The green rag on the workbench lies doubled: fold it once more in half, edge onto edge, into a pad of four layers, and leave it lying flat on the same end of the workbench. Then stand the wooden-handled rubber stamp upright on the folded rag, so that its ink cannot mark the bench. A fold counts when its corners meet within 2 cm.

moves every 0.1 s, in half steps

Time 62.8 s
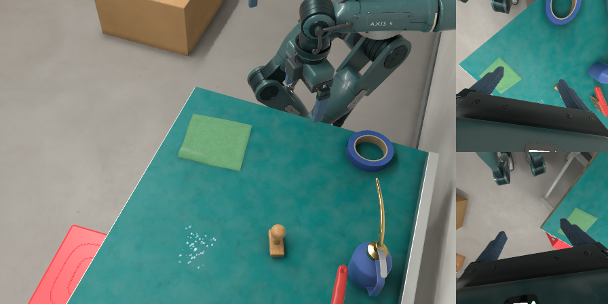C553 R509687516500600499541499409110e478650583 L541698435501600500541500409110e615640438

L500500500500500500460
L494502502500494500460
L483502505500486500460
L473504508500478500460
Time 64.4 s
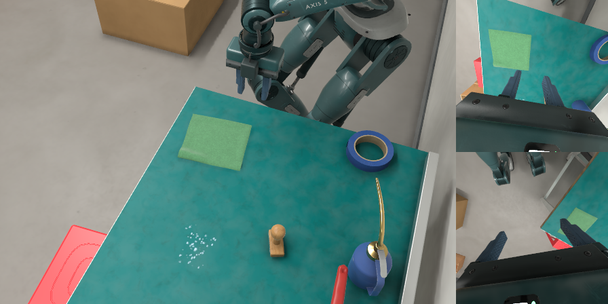C553 R509687516500600499541499409110e478650583 L513703444500600500595500467044e585623445

L470504510500476500500e476516493
L481502506501484502500e486514493
Le497506497
L500500500
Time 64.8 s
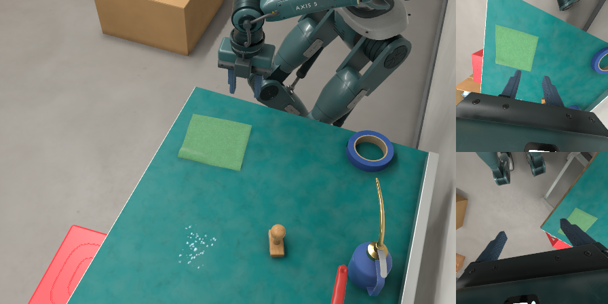C553 R509687517500600499541499409110e478650583 L510703445500600500597500477044e582625444

L500500500500500500500
hold
R500504500 L500504500
R500514500e500514500 L500514500e501514497
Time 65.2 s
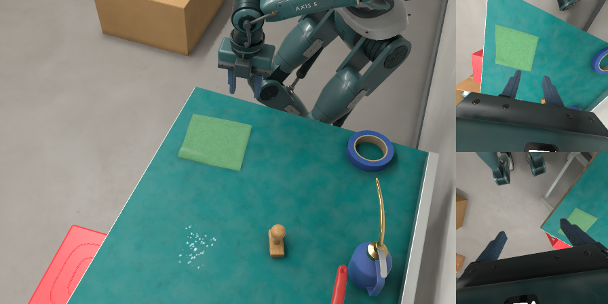C553 R509688516500600499541499409110e478651583 L510704445500600500597500477044e582625444

R500528500e500528500 L500528500e502530499
R500540500e500540500 L500540500e500542500
R500548500e500546500 L500550500e500544500
R500552500e498548501 L500552500e497544499
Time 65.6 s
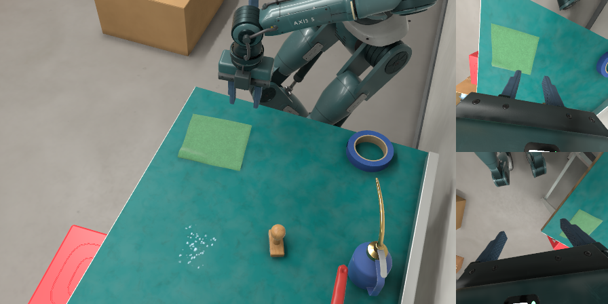C553 R509697517500600499541499409110e478658583 L510713445500600500597500477044e581633443

R500548500e498544501 L502546499e499542498
R500542500e500540500 L502542499e500540500
R500540500e500540500 L500540500e500542500
R500540500e500540500 L500540500e500542500
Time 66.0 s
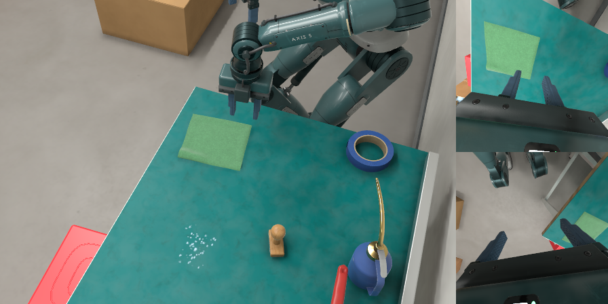C553 R509707517500600499541499409110e478668583 L510723445500600500597500477044e581642443

R500538500e500540500 L500540500e500540500
R500538500e500540500 L500538500e500540500
R500540500e500540500 L500540500e500540500
R500540500e500540500 L500540500e500540500
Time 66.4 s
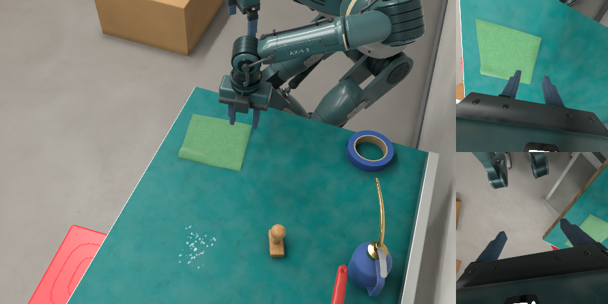C553 R509715517500600499541499409110e478677583 L510731445500600500597500477044e581651443

R500540500e500540500 L500540500e500540500
R500536500e500538500 L500536500e500540500
R500528500e502534499 L500528500e503536501
R500514500 L500514500e503522503
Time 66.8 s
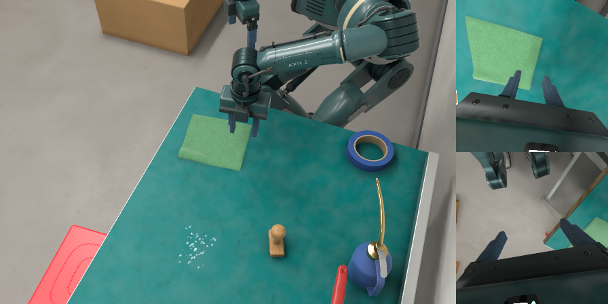C553 R509722517500600499541499409110e478685583 L510738445500600500597500477044e582660443

hold
hold
hold
R500502500
hold
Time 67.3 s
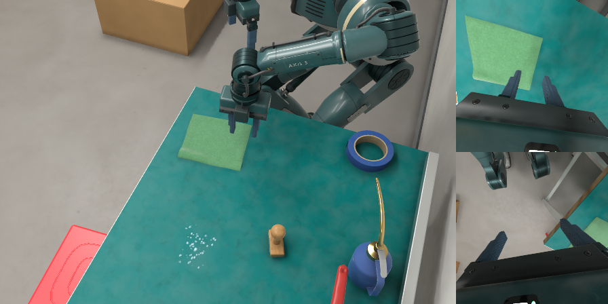C553 R509722517500600499541499409110e478686583 L510738445500600500597500477044e582661444

L497514499
L495532498
L495546498500498500500
L495552498
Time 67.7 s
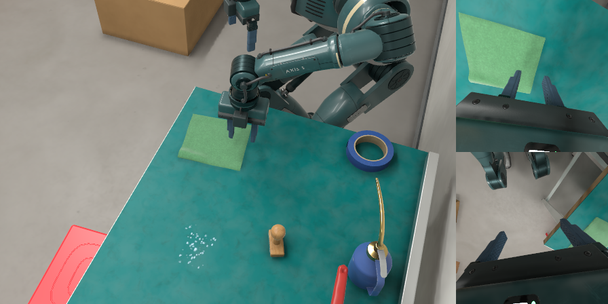C553 R509722517500600499541499409110e478686583 L509744444500600500597500477044e579662443

L497546499
L499536498
L500526500
L500522500
